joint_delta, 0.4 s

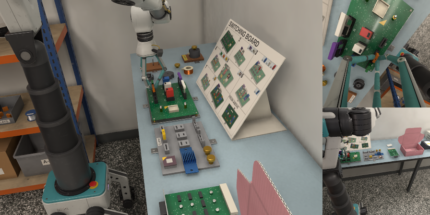R joints 83 24 -116 97 -102 62 76, 425 -19 43, 2 1 -100, -100 -3 -2, 2, tips 0 -10 197, 4 5 197, -3 6 197. Torso joints 483. Base. Camera 388 -1090 616, 5 84 -53, 99 -12 -9

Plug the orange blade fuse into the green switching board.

R483494496478493489491569t500541478i455471466m545470465 B500500500
